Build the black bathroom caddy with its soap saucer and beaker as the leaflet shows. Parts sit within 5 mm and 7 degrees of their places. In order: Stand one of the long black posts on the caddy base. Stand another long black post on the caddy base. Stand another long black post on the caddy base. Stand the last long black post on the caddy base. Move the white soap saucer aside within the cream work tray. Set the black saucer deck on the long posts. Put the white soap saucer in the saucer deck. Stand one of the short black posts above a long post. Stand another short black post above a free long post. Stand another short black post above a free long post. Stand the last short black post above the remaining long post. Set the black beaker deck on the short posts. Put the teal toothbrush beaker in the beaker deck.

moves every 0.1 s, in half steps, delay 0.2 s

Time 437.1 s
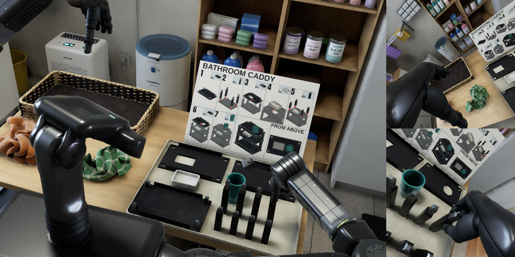C536 R573714470500600500530500596003t515534624i515561625m506544566r491540558l479540553e595666373 L451616497500600500476500403096t515512623i521394624m504394625r487393622l472396602e386616452

R496390498
R482394496m500501498r500502499l500501499
R465404494
R434444490
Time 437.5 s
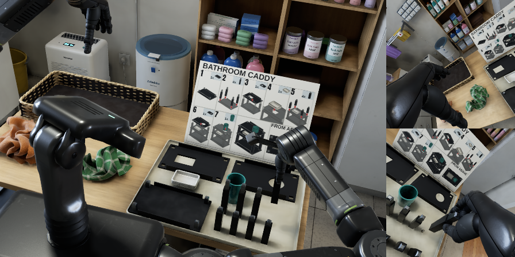C536 R572693470500600500530500596003t515534624i515561625m507544563r490541557l479541552e595660375 L451616497500600500476500403096t515512623i521394624m504394625r487393622l472396602e386616452

R408482485
R395508482e491492535
R394516483e487492543
R394520483500502500500e485494549
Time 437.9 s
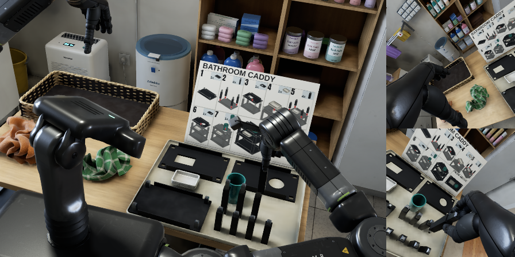C536 R556687468500600500530500596004t515534624i515561625m507545562r490542556l478542551e593658381 L451616497500600500476500403096t515512623i521394624m504394625r487393622l472396602e386616452

R393520482
R393520482
R395524482
R408534485
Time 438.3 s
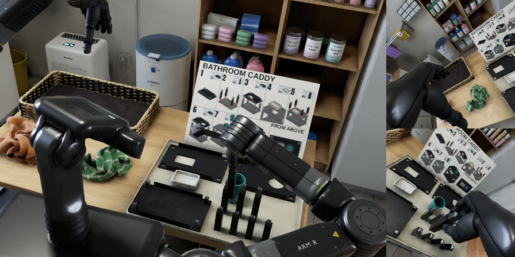C536 R538691465500600500530500595004t515534624i515561625m507545562r490542556l478542551e591657389 L451616497500600500476500403096t515512623i521394624m504394625r487393622l472396602e387616452

R425548487
R454558490498502501500
R478560494e489522516
R492556496
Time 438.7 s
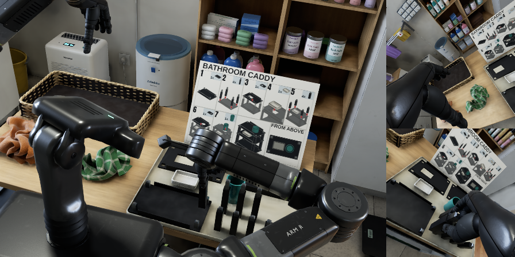C536 R520701462500600500531500595004t515534624i515561625m507545562r490542556l478542551e583661404 L451616497500600500476500403096t515512623i521394624m504394625r487393622l472396602e387616452

R498546497
R500528497
hold
R499498498
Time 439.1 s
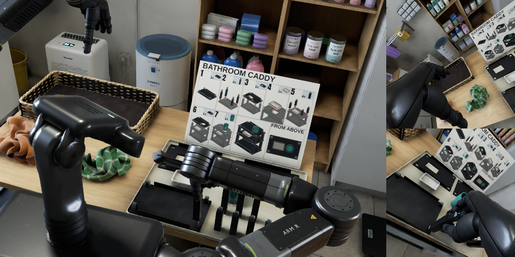C536 R519710462500600500531501595004t515534624i515561625m507545562r490542556l478542551e583665404 L451616497500600500476500403096t515512623i521394624m504394625r487393622l472396602e386616452

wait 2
R500498497503500500500
R502504496507500502500
R504508495509500505500
R505508496506500505500
